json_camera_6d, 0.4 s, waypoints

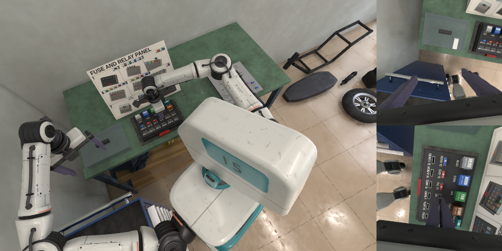R -147 -54 1039, 6 44 90, -45 -79 42, 4. L -382 131 745, 5 43 90, 70 -66 28, 128. Base. Camera 1822, -5 -43 -90
{"right": {"position": [-0.147, -0.054, 1.039], "rotation": [-0.893, 0.426, -0.147, -0.447, -0.792, 0.416], "gripper": 0.004}, "left": {"position": [-0.382, 0.131, 0.745], "rotation": [-0.710, -0.617, 0.339, 0.702, -0.657, 0.275], "gripper": 0.128}, "base": [0.000, 0.000, 0.000]}

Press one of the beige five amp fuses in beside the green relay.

{"right": {"position": [-0.150, -0.052, 1.041], "rotation": [-0.893, 0.421, -0.159, -0.447, -0.794, 0.411], "gripper": 0.000}, "left": {"position": [-0.382, 0.130, 0.745], "rotation": [-0.710, -0.617, 0.340, 0.702, -0.657, 0.275], "gripper": 0.128}, "base": [0.000, 0.000, 0.000]}
